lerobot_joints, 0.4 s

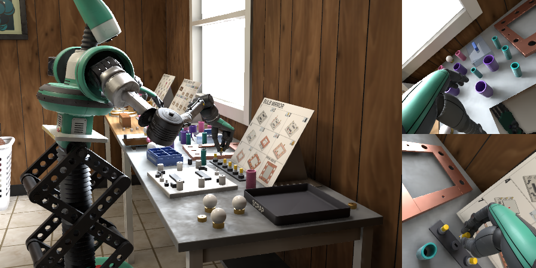R joints 37 53 -38 116 38 -70 37, 514 -205 833, -1 1 -100, 99 16 -1, 4, tips 16 36 124, 24 55 125, 7 55 125, -9 41 58, -21 40 52. L joints 90 99 -88 126 74 -48 23, 440 360 917, 1 -1 -100, -99 17 -1, 96, tips 15 12 123, 21 -106 124, 4 -106 125, -13 -107 122, -28 -104 102. Torso joints 226. Base. Camera -385 -1683 1222, 47 86 -19, 88 -48 -1
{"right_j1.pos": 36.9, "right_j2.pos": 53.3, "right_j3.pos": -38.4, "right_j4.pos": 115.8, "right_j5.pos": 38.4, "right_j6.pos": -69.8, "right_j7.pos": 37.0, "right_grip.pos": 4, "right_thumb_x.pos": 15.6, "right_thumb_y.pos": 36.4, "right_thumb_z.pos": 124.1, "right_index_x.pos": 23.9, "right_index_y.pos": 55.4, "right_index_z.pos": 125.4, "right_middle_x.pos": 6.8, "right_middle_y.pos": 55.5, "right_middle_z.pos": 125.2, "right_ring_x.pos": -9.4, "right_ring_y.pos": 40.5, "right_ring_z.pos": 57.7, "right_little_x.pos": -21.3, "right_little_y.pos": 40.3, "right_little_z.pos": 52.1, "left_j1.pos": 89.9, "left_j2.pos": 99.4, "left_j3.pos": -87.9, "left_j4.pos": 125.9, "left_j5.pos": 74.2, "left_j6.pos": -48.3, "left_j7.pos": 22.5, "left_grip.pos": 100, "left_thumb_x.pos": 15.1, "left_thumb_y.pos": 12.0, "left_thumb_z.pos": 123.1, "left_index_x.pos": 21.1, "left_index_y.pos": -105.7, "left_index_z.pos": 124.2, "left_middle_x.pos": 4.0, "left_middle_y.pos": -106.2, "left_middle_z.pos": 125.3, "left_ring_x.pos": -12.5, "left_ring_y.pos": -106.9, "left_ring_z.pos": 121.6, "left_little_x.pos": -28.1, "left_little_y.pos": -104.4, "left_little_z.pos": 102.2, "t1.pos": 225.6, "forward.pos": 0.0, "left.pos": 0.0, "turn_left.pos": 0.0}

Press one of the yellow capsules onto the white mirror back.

{"right_j1.pos": 50.9, "right_j2.pos": 42.5, "right_j3.pos": -40.8, "right_j4.pos": 103.9, "right_j5.pos": 45.7, "right_j6.pos": -74.3, "right_j7.pos": 23.0, "right_grip.pos": 0, "right_thumb_x.pos": 16.3, "right_thumb_y.pos": 45.5, "right_thumb_z.pos": 121.4, "right_index_x.pos": 22.9, "right_index_y.pos": 51.0, "right_index_z.pos": 123.9, "right_middle_x.pos": 6.1, "right_middle_y.pos": 50.2, "right_middle_z.pos": 123.1, "right_ring_x.pos": -10.4, "right_ring_y.pos": 41.4, "right_ring_z.pos": 56.8, "right_little_x.pos": -21.5, "right_little_y.pos": 42.1, "right_little_z.pos": 50.6, "left_j1.pos": 89.9, "left_j2.pos": 99.4, "left_j3.pos": -87.9, "left_j4.pos": 125.9, "left_j5.pos": 74.3, "left_j6.pos": -48.3, "left_j7.pos": 22.5, "left_grip.pos": 100, "left_thumb_x.pos": 15.1, "left_thumb_y.pos": 12.0, "left_thumb_z.pos": 123.1, "left_index_x.pos": 21.1, "left_index_y.pos": -105.7, "left_index_z.pos": 124.2, "left_middle_x.pos": 4.0, "left_middle_y.pos": -106.2, "left_middle_z.pos": 125.3, "left_ring_x.pos": -12.5, "left_ring_y.pos": -106.9, "left_ring_z.pos": 121.6, "left_little_x.pos": -28.1, "left_little_y.pos": -104.4, "left_little_z.pos": 102.2, "t1.pos": 225.6, "forward.pos": 0.0, "left.pos": 0.0, "turn_left.pos": 0.0}
